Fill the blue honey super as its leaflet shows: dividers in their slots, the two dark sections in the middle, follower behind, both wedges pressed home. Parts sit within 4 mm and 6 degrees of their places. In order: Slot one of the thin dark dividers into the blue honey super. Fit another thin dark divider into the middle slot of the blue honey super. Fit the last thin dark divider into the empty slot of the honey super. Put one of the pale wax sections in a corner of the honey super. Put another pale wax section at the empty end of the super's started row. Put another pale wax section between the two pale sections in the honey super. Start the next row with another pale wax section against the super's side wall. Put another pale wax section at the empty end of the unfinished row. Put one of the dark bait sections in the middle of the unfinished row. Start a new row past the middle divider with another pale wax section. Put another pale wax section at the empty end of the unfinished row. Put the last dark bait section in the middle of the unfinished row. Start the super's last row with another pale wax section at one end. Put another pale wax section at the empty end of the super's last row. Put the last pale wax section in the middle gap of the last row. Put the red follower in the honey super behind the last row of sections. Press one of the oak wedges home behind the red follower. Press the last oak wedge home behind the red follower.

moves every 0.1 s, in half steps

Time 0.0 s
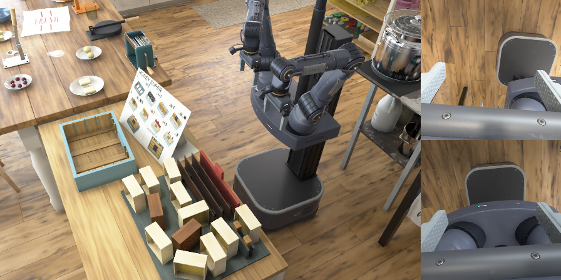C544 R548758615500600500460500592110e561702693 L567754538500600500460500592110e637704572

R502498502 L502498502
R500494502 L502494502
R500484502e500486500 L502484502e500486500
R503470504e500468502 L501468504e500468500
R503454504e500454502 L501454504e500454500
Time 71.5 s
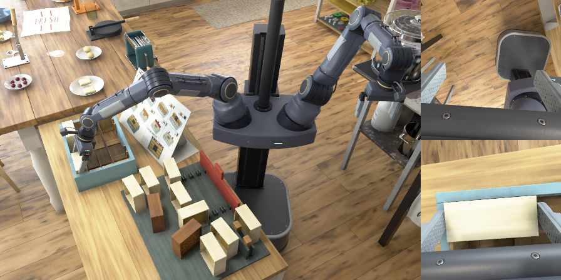C544 R366808530463591483458500591110e456715545 L646722508500600500400500504110e646673586

hold
hold
hold
R502466502e511490494
R508438497e524472496
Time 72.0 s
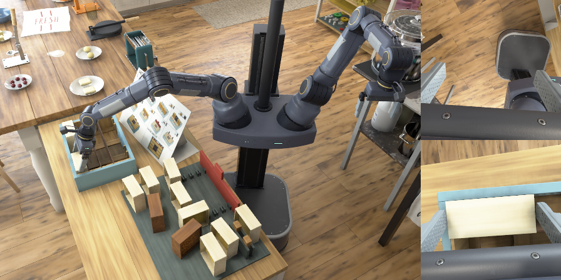C544 R367806530463591483458500591110e457713544 L646722508500600500400500504110e646673586

R531432480
R558454463502500500500
R581474444
R590490437502498502500
R594498436
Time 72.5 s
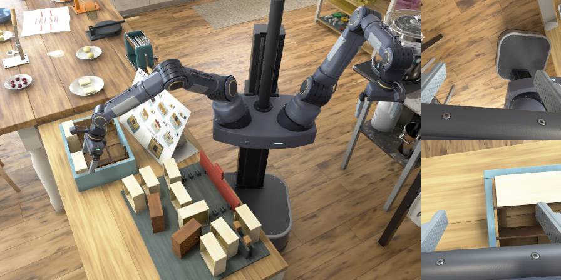C544 R383796518462591484457499590110e470702540 L646723508500600500400500504110e646673585

R594498436
R596498436
R592500436502500500500e574490462
R596500434502498500500e580496459
R594500436
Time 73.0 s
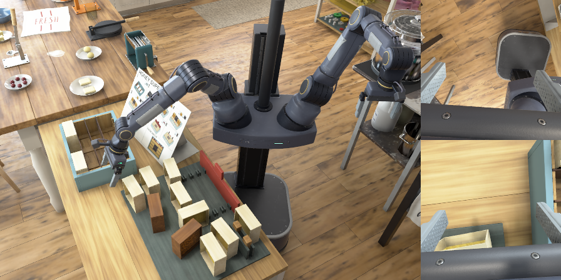C544 R407796500462591484457498590110e488698531 L646723508500600500400500504110e646673586

R596500436
R594500436
R592500436502498502500
R594500434
R596500434
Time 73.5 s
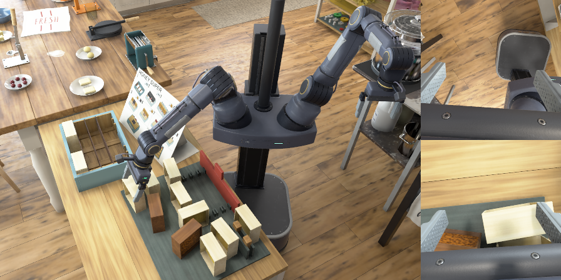C544 R431796483462591485456496590110e509699524 L646723508500600500400500504110e646673586

R592498436
R594500436e582530481
R594500436502498500500
R596500434
R592498436
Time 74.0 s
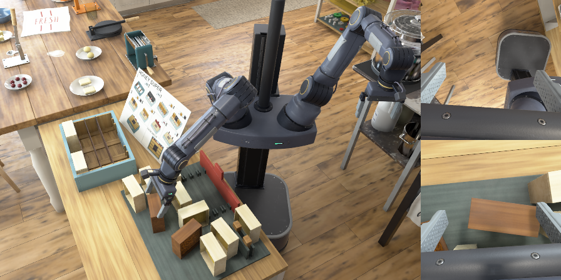C544 R455796466462591486455495589110e529706520 L646723508500600500400500504110e646673586

R592500436
R594500434502498500500
R592500436
R594500436
R594500436500500502500e541548490
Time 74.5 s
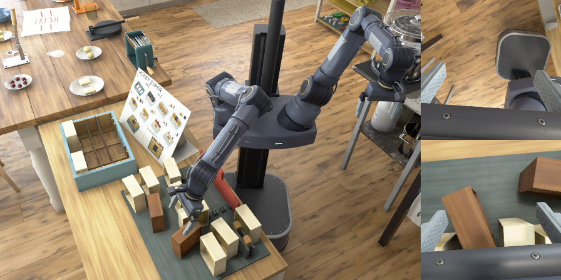C544 R479796449462591486455494589110e542715518 L646723508500600500400500504110e646673586

R592500434e534552488
R590500437500498500500e522550486
R590500437
R583502442500498500500
R576502447
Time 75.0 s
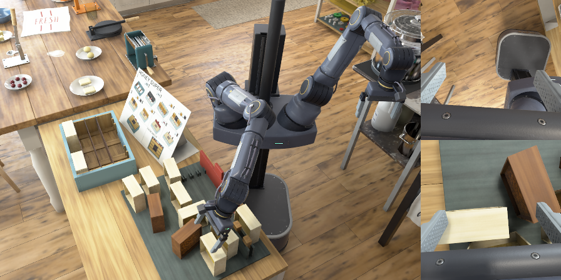C544 R501797432461591487454493589110e547727514 L646723508500600500400500504110e646673586

R549512467
R527518481
R507516495
hold
R498500502
hold
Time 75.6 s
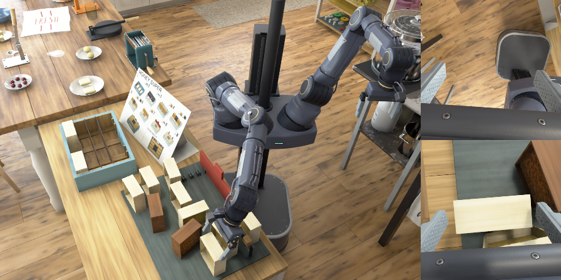C544 R507800428461591487454493588110e546733512 L646723508500600500400500504110e646673586

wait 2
R496498503
R494500501
hold
R496500503
hold
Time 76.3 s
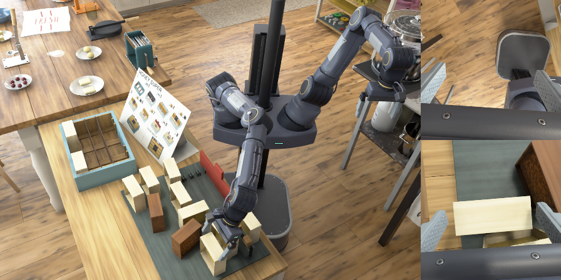C544 R506800428461591487454493588110e545733512 L646723508500600500400500504110e646673586

hold
R499506504
R499512504502500500500
R499518504
R496518503
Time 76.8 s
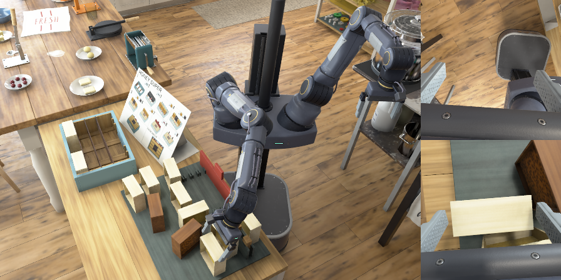C544 R506803429461591487454492588110e545734512 L646723508500600500400500504110e646673586

R497512505
R496504509498500498500
R497504507491500496500
R499510504486500492500
R498508502
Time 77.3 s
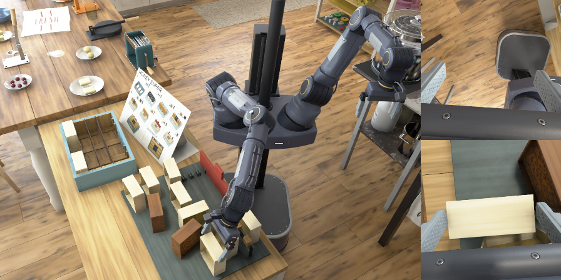C544 R506805429464592482454499589110e548733513 L646723508500600500400500504110e646673586

hold
hold
R498498502500500500488
hold
hold
hold
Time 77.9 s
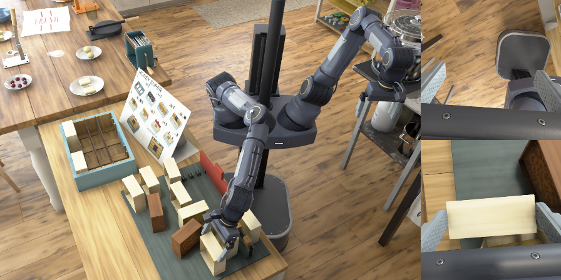C544 R506805429464592482454499589107e548732513 L646723508500600500400500504110e646673586

hold
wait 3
R498466502
R498430502
R498396502e494456513
R499384504e492456514
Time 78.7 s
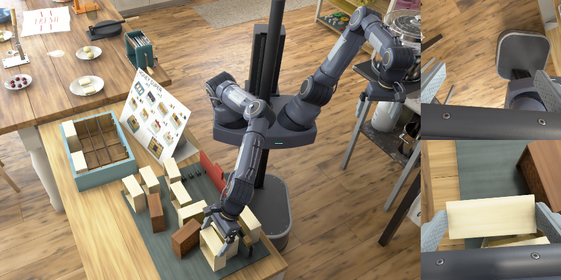C544 R506797429464592482454500589107e547726515 L646723508500600500400500504110e646673586

R491380508
R479384516
R457402534
R436424552
R417454568
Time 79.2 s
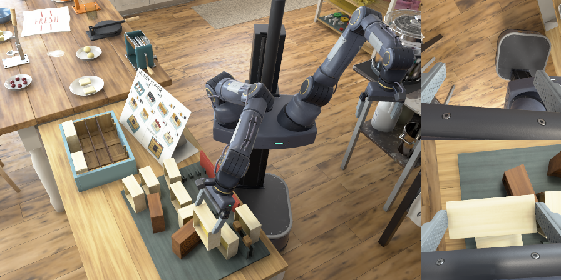C544 R498768436464592481453500589107e544711521 L646723508500600500400500504110e646673586

R410482573502502498500e491452528
R404500576
R402502577
R403504579502500500500
R407504578
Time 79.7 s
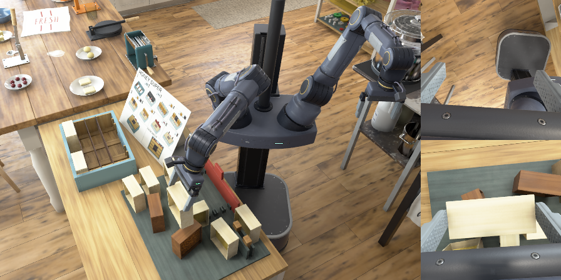C544 R475766454465592482454500589107e540699528 L646723508500600500400500504110e646673586

R405506578502502500500
R406504576502502500500e457474512
R406504576502502500500
R408504576502502500500
R406504576
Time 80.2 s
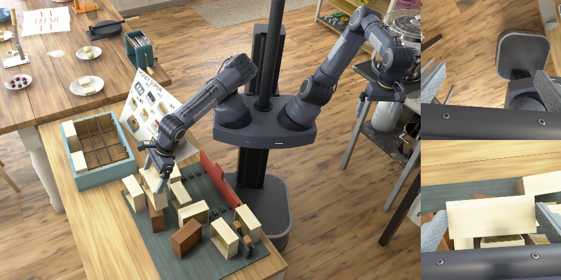C544 R451768474466593484455499589107e528691532 L646723508500600500400500504110e646673586

R406504576502502500500
R408504576
R408504576502500498500e435490512
R406504576
R406504576502502500500
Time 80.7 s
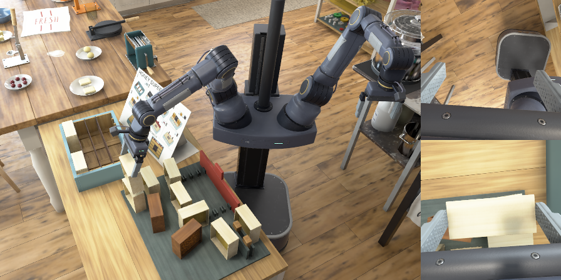C544 R427769493467593486455498589107e511686537 L646723508500600500400500504110e646673586

R408504576
R410504573
R406504576502500500500
R405504578
R406504576500502498500
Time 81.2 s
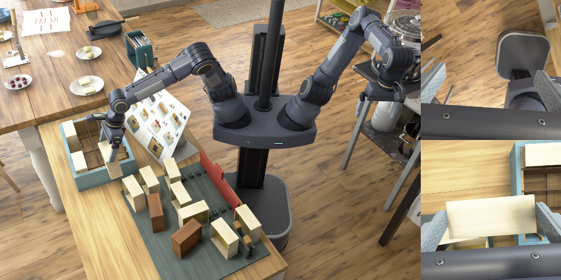C544 R404771512468594487456497590107e492687542 L646723508500600500400500504110e646673586

R407504578500502500500e427524511
R410502575502502500500
R408504576
R407504578
R408504576500500500500
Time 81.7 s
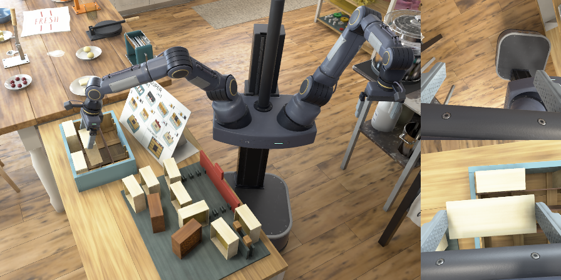C544 R380772532468594489457496590107e473694546 L646723508500600500400500504110e646673586

R407504578
R410504573502502500500
R412504573
R424504565
R449512546
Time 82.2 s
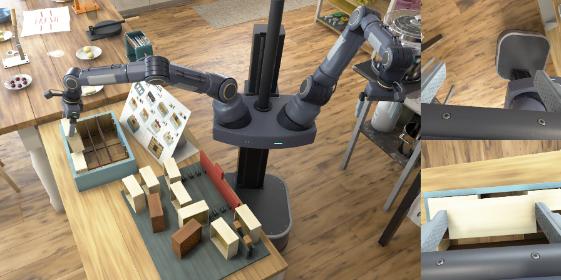C544 R357774550469595490458496590107e453709555 L646722508500600500400500504110e646673585

R472520525
R490514510
R499504504500500500500
hold
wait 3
R504496501
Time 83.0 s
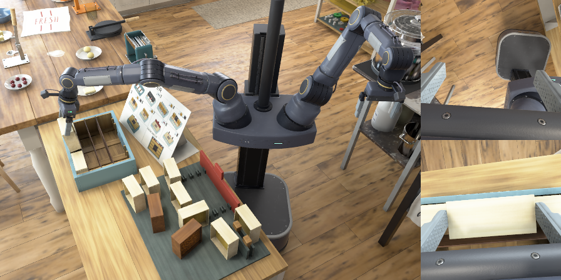C544 R353777553469595490458496590107e449713557 L646722508500600500400500504110e646673585

R507496503
R507496503
hold
R502496502
hold
R502498502
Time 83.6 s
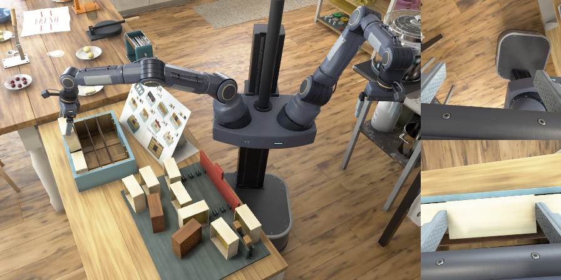C544 R354777553469595490458496590107e450712557 L646722508500600500400500504110e646673585

R502504502
R502508502
R502508500e500508490
R504506499
R504506499
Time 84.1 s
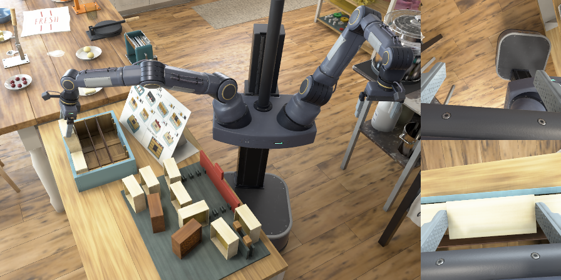C544 R354779553469595490458496590107e450713555 L646722508500600500400500504110e646673585

R503508504
R501508506498500498500
R499508506495502497500
R499508506
R501508506496500499500
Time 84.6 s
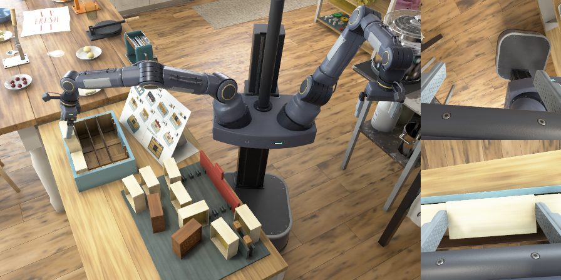C544 R354782554471595488458498591107e449715556 L646722508500600500400500504110e646673585

R501508504
R501508504
R500508502
R500508500
R500508502500500502500
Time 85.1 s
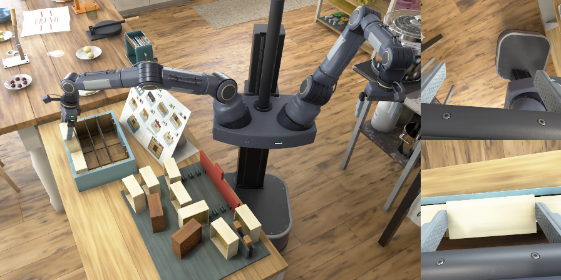C544 R353785553471595487458499591107e448716557 L646722508500600500400500504110e646673585

R505508503499500504500
R507504505
R505500503
hold
hold
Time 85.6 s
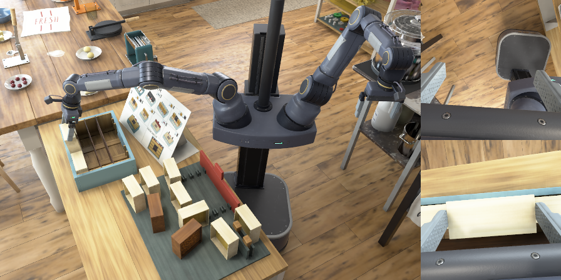C544 R354786554469594487458499591107e448715556 L646722508500600500400500504110e646673585

R502498502
hold
R505508503498500502500
R509522504497500507500
R511536506496500509500
R511542506496500509500
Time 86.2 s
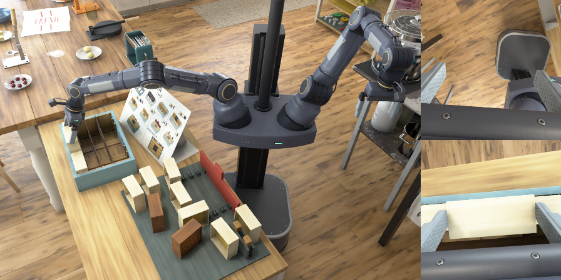C544 R355792554465592485458499591107e450713555 L646723508500600500400500504110e646673585

R507550505497500507500
R505554503
R503550504
R503536504500500500510
R502518502
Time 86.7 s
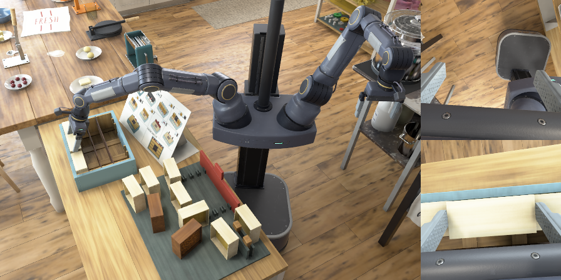C544 R356804555463592484458499591107e448717555 L646722508500600500400500504110e646673585

R502506502
hold
hold
hold
hold
R502468502
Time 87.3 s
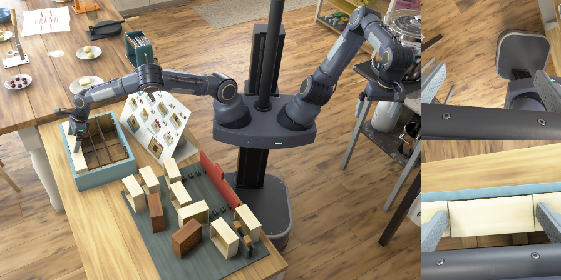C544 R356804555463592484458499591110e448717555 L646723508500600500400500504110e646673585

R506438499
R531432482e536452485
R560452463500498500500e552444474
R584476446e565438468
R593490442500498500500
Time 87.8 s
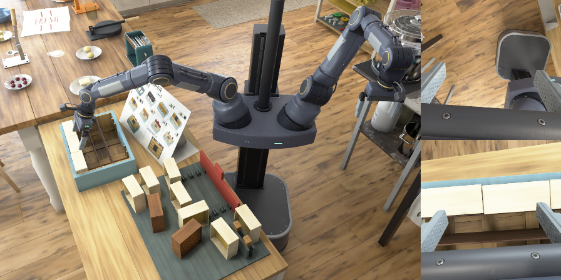C544 R368792546463591483457499590110e458705551 L646722508500600500400500504110e646673585

R597500440502498500500
R595500440502496500500
R598502437
R598502437500498500500
R596500438500498502500
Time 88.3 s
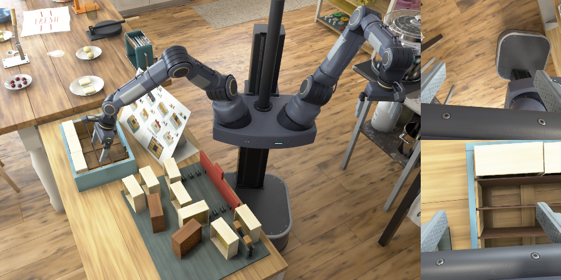C544 R392793530463591483455498589110e474693546 L646723508500600500400500504110e646673585

R596500438e570478473
R597502440502496500500e572484471
R595502440e572488471
R596502438502496500500e576490472
R596502438e580496471
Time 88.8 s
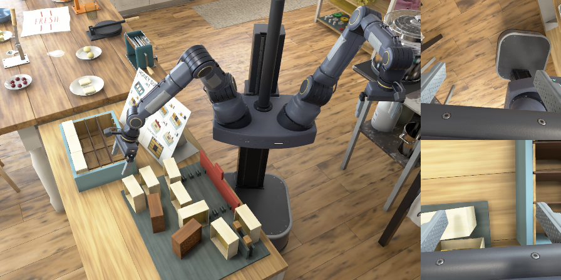C544 R414793515463591484453497588110e493688539 L646722508500600500400500504110e646673586

R595502440500496500500e582502471
R598502437e586506470
R596502438500496500500
R594502438
R596502438502498500500
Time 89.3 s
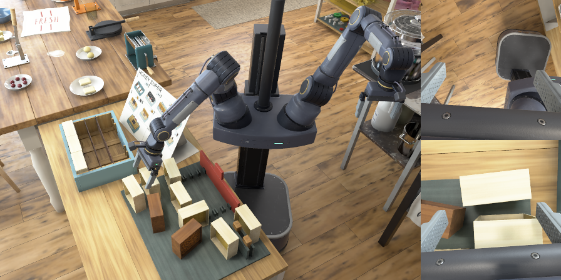C544 R440794497463591483451496587110e514690532 L646723508500600500400500504110e646673586

R596502438502498502500
R594502438500496502500
R596502438500496500500
R594502438
R596502438500496500500e584542495
